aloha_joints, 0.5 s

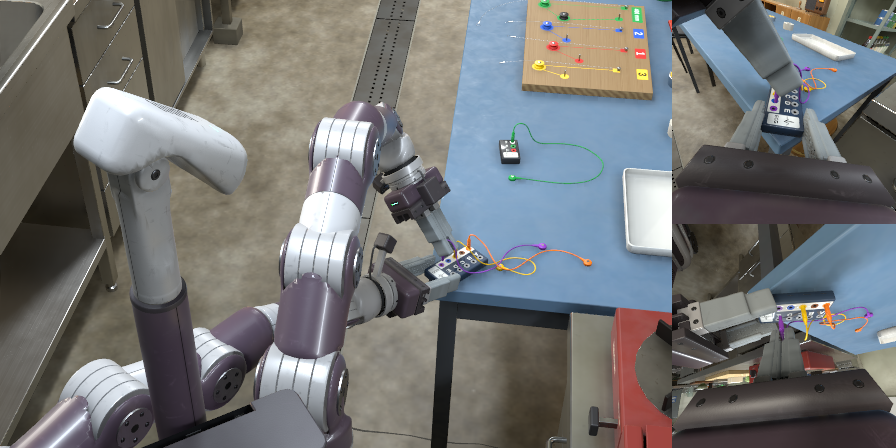R joints 40 50 3 71 145 -80 -48, 316 -569 60, -61 -23 -76, 36 -93 0, 4. L joints -69 79 20 16 136 14 41, 305 -552 17, 19 -95 -25, -98 -19 0, 49. Torso joints 611. Camera -773 171 1216, 68 -34 -65, -46 -89 -2
[-1.204, 1.381, 0.345, 0.279, 2.372, 0.243, 0.711, 0.53, 0.699, 0.869, 0.056, 1.247, 2.529, -1.399, -0.829, 0.05, 0.611]

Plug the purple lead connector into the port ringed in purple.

[-1.206, 1.418, 0.286, 0.337, 2.334, 0.226, 0.745, 0.42, 0.699, 0.885, 0.060, 1.237, 2.529, -1.389, -0.825, 0.00, 0.610]
